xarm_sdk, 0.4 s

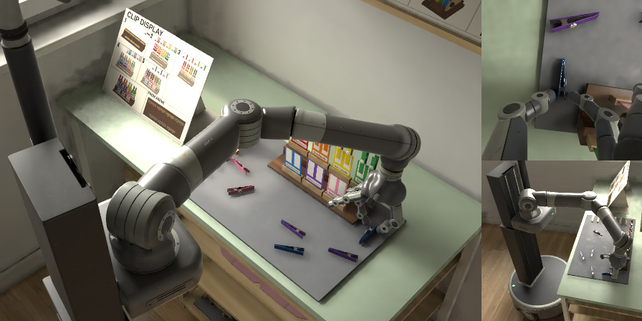R 681 -95 32, -13 -3 -99, -31 95 1, 23, tips 0 -24 175, 30 124 157, 0 22 178, -30 123 159. Base. Camera -231 -852 1361, 38 61 -69, 84 -54 0
arm.set_servo_cartesian([681.4, -95.3, 32.4, 179.2, -7.8, -161.7])
arm.set_gripper_position(129)
arm.move_thumb(0.0, -24.1, 175.4)
arm.move_index(30.3, 124.3, 157.1)
arm.move_middle(0.0, 22.4, 177.8)
arm.move_ring(-30.3, 122.9, 158.6)
base.move(0.0, 0.0, 0.0)

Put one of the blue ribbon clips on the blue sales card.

arm.set_servo_cartesian([681.4, -95.1, 31.3, 179.0, -8.1, -161.7])
arm.set_gripper_position(83)
arm.move_thumb(0.0, -20.1, 175.4)
arm.move_index(30.3, 124.4, 157.0)
arm.move_middle(0.0, 18.4, 177.8)
arm.move_ring(-30.3, 125.5, 156.1)
base.move(0.1, 0.0, 0.0)
